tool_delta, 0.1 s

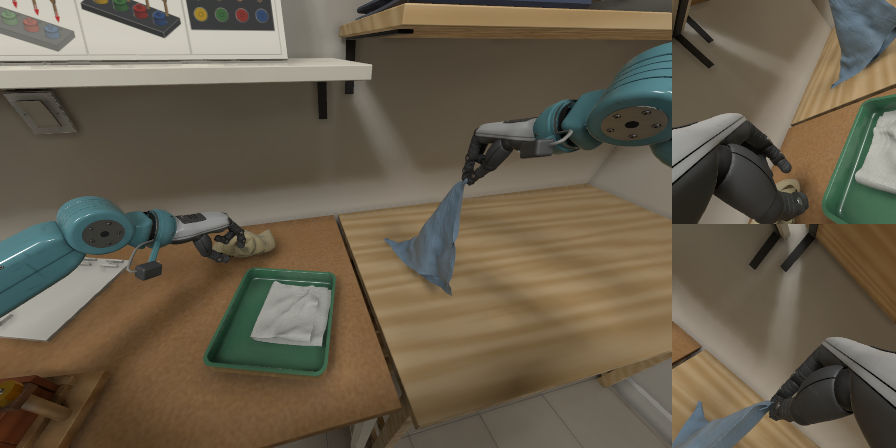R 257 195 395, -6 96 28, -19 -28 94, 0, tips 12 43 125, 16 52 126, 6 45 63. L -231 356 358, 16 97 21, -59 26 -76, 15, tips 15 -26 124, 15 -68 125, 6 -44 74. Base. Head -12 38. Camera 498, 0 62 79, 100 0 0

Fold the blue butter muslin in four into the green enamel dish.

R495486486502500499500t507532484i507466482m500500500 L500500500500500500501t500500500i500500500m500500500 E499500
